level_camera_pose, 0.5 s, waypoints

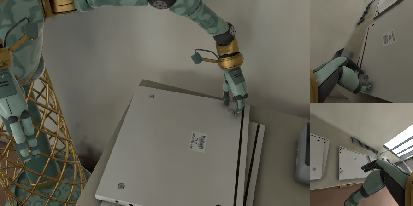R -210 475 377, 0 100 0, 45 0 -90, 81, tips 13 -10 103, 18 89 104, 3 90 105. L 217 706 653, 0 100 0, -49 0 87, 16, tips 13 -19 104, 12 -59 105, 5 -37 56. Camera 754, 1 73 69, 100 -2 0
R448619344500600500545500410081t500500500i500500500m500500500 L554677413500600500451500587016t500500500i500500500m500500500

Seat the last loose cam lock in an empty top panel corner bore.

L554674413500600500451500587026t500506500i500493500m500500506
